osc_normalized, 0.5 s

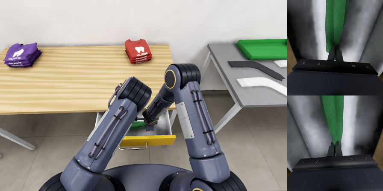R 456 -53 719, 25 -1 -97, 97 -1 25, 3. L 455 153 719, 27 0 -96, -96 1 -27, 4. Base. Head -2 52. Camera 49 -3 1556, 61 -2 -79, -4 -100 0

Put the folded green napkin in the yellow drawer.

[-0.021, 0.003, -0.069, 0.000, 0.000, 0.000, 0.99, -0.021, 0.001, -0.071, 0.000, 0.000, 0.000, 0.91, 0.000, 0.000, 0.000, 0.000, 0.000]
